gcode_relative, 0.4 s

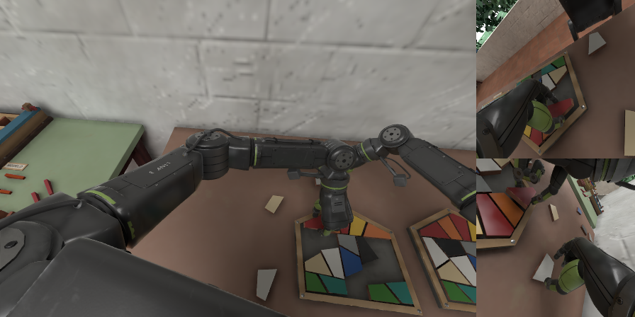R 540 -155 40, 22 11 -97, -44 90 0, 29, tips 15 16 124, 16 77 125, 6 43 74, -10 40 66, -21 39 60. L 357 -135 47, 11 2 -99, 90 43 10, 17, tips 14 -25 124, 15 -69 125, 6 -45 63, -10 -43 56, -22 -42 51. Base. Camera 96 21 605, 58 19 -79, 31 -95 0

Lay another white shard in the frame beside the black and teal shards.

T1 G91 G1 X-0.4 Y0.0 Z-2.2 A0.0 B0.0 C0.0 S38.4
T1 M100 (thumb) -0.1 -8.8 0.1
T1 M100 (index) 0.0 8.3 0.0
T2 G91 G1 X-1.1 Y1.7 Z-4.4 A-0.5 B-0.6 C0.0 S2.0
